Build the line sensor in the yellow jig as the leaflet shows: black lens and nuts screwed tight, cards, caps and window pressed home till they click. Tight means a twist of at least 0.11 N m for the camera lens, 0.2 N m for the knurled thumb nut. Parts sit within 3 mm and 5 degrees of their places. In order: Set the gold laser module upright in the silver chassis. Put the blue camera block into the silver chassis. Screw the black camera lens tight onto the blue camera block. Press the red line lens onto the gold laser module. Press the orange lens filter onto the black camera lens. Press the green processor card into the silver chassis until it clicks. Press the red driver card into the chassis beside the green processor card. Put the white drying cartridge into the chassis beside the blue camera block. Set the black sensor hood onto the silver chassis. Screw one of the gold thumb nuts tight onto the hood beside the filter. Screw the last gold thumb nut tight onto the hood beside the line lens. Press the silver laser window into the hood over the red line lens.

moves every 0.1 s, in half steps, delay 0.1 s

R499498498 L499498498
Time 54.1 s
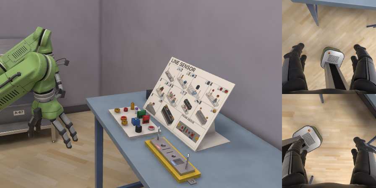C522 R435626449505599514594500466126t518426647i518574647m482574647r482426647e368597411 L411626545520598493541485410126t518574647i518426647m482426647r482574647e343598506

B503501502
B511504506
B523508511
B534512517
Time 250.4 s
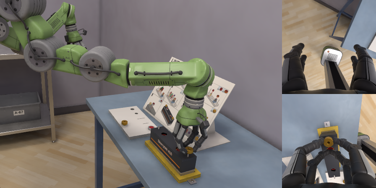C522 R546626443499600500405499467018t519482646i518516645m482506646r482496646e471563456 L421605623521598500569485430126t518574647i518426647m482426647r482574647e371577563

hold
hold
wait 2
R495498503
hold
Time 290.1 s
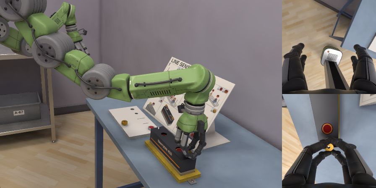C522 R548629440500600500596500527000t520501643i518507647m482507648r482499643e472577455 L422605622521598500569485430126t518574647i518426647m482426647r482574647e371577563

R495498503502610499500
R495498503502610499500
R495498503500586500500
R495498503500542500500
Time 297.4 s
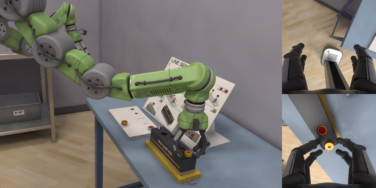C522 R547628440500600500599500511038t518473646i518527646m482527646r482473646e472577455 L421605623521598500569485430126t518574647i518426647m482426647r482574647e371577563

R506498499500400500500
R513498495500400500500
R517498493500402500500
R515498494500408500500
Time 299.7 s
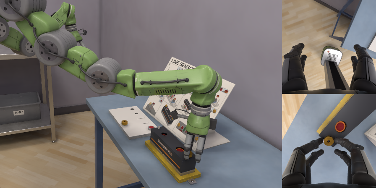C522 R552629439500600500535500594027t518478646i518521646m482522646r482478646e476571454 L421605623521598500569485430126t518574647i518426647m482426647r482574647e371577563

Rt500504500i500498500m500496500r500504500
Rt500499500i500501500m500496500r500504500
Rm500496500r500504500
Rm500496501r500504501
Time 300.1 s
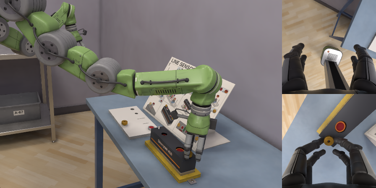C522 R552629439500600500535500594024t518480647i518520647m482517646r482483646e476571453 L421605623521598500569485430126t518574647i518426647m482426647r482574647e371577563

Rm500496500r500504500
Ri500499500m500495500r500505500
Rm500494500r500506500
Rm500495500r500505500
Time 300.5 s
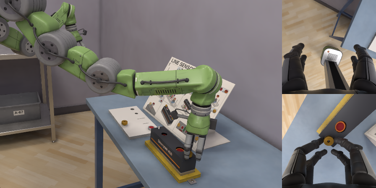C522 R552629439500600500535500594025t518479646i518520647m482512647r482488647e476571454 L421605623521598500569485430126t518574647i518426647m482426647r482574647e371577563

Rm500495500r500505500
Rm500495500r500506500
Rt500509497i500486495m500487494r500512494
Rt500519493i500472488m500476486r500524486
Rt500525489i500464481m500467477r500532477
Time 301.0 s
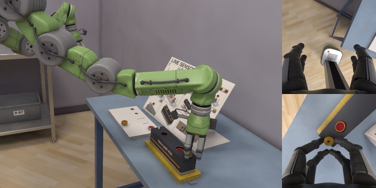C522 R552629439500600500535500594021t518481646i518518646m482506646r482494646e476571454 L421605623521598500569485430126t518574647i518426647m482426647r482574647e371577563

Rm500469478
R497496499500508500500m500469479r500531479
R496498498500520500500
R495498496500530500500
R495496496500532500500
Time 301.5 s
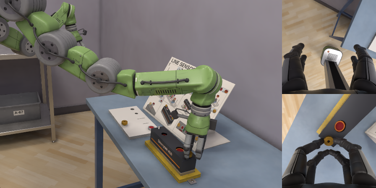C522 R552629438500600500541500591019t518482646i518517646m482505645r482495645e476571453 L421605623521598500569485430126t518574647i518426647m482426647r482574647e371577563

R495496496500532500500
R495498496499534498500
R494498497499534498500
R494496497500532500500
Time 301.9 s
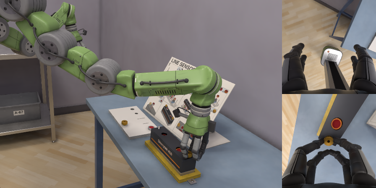C522 R551629437500600500562500579019t518482646i518517646m482505645r482495645e476572453 L421605623521598500569485430126t518574647i518426647m482426647r482574647e371577563

R496498498502524499500
R497498499502512499500
R497496499500504500500
hold
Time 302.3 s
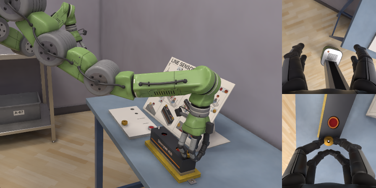C522 R551629437500600500574500567019t517482646i518517646m482505645r482495645e475573453 L421605623521598500569485430126t518574647i518426647m482426647r482574647e371577563

R497498499500502500500
hold
hold
R497496499500512500500
R496496498500520500500
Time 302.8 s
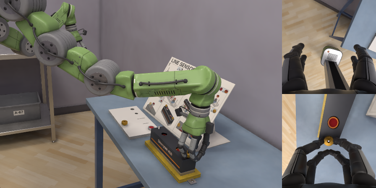C522 R551629437500600500574500567019t517482646i518517646m482505645r482495645e475573453 L421605623521598500569485430126t518574647i518426647m482426647r482574647e371577563

R495498499499524498500
R495496499499522498500
R496496498500516500500i499466481
Ri499466481
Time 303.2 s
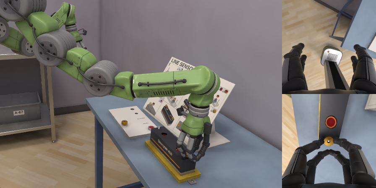C522 R550629437500600500583500555019t517482646i518517646m482505645r482495645e475574453 L421605623521598500569485430126t518574647i518426647m482426647r482574647e371577563

Ri498466481
Rt502524488i498466481
Ri498466481
Ri498466481
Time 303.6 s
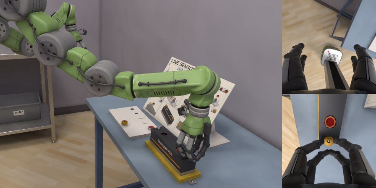C522 R550629436500600500585500553019t517482646i518517646m482505645r482495645e475573453 L421605623521598500569485430126t518574647i518426647m482426647r482574647e371577563

Ri498466481
Ri498466481
Rt501518492i498473487m500475485r500524485
Rt500506498i499490497m500491496r500509496
Rt500499500i500501500m500501500r500499500
Rt500499500i500501500m500501500
Rt500499500i500501500m500501500r500499500
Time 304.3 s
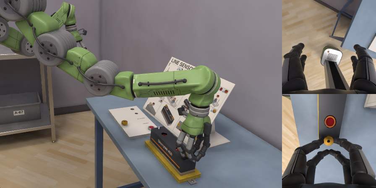C522 R550629436500600500585500553023t517480646i518519647m482507646r482493646e475573453 L421605623521598500569485430126t518574647i518426647m482426647r482574647e371577563

Rt500498500i500501500m500502500r500499500
Rt500495500i500505500m500507500r500493500
Rt501490500i500511499m500517500r500483500
Rt501493500i500509499m500517500r500483500
